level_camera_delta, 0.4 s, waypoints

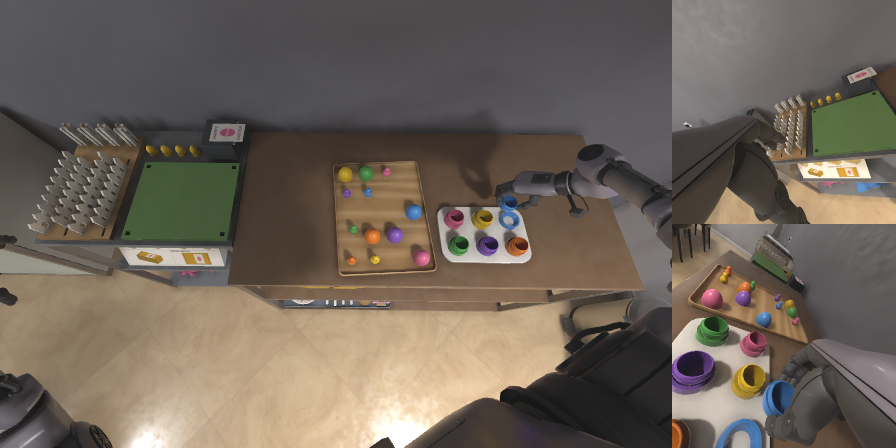R 523 754 381, 0 100 1, -89 0 46, 41, tips 15 18 124, 23 73 125, 5 74 125, -12 42 56, -28 40 51. L -583 485 114, 0 100 0, 49 0 -87, 96, tips 15 12 123, 26 -105 124, 5 -106 125, -16 -106 122, -40 -102 103. Camera 851, 0 92 38, 100 0 0

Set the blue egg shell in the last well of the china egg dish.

R538499476499497500485t501511498i500495499m500494499r500500500l500500500 L500500500500500500500
